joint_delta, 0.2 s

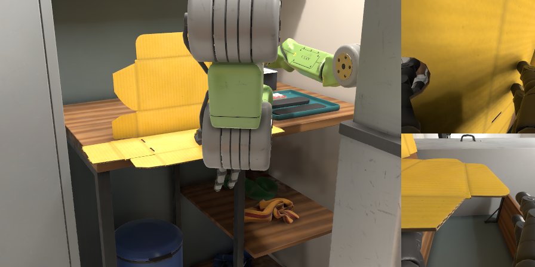R joints 7 8 40 45 126 -103 -56, 605 -13 996, 20 98 6, -2 -6 100, 126, tips 18 -75 147, 18 74 147, -18 74 147, -18 -74 147. L joints -37 -48 54 85 -8 -67 -119, 440 50 763, 67 -2 -74, 74 -2 67, 126, tips 18 75 147, 18 -74 147, -18 -74 147, -18 74 146. Torso joints 667. Base. Camera -495 560 1183, 85 -43 -32, -45 -89 -1

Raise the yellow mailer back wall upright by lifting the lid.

R500534475474505506478500t500500500i500500500m500500500r500500500 L509508503487520488491492t500493503i500501501m500500501r500487504 B500500500
